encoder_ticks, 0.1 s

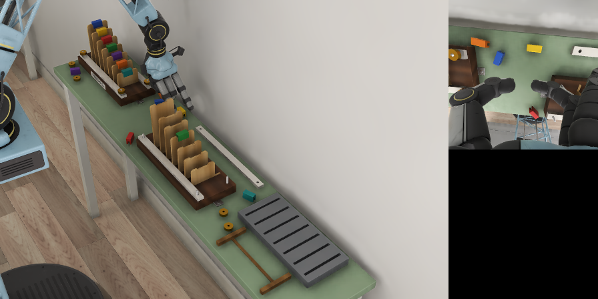R joints -26 38 -13 115 26 25 77, 652 179 100, 8 7 -99, 10 -99 -6, 27, tips 0 -26 158, 30 123 158, 0 24 160, -30 125 157. Torso joints 569. Base. Camera -60 -1420 1284, 40 66 -63, 86 -51 0
1747,2479,1897,3354,2347,2328,2924,27,0,-26,158,30,123,158,0,24,160,-30,125,157,569,0,0,2048

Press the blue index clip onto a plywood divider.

1708,2505,1878,3342,2394,2309,3016,27,0,-26,158,30,126,157,0,24,160,-30,124,156,569,0,0,2048
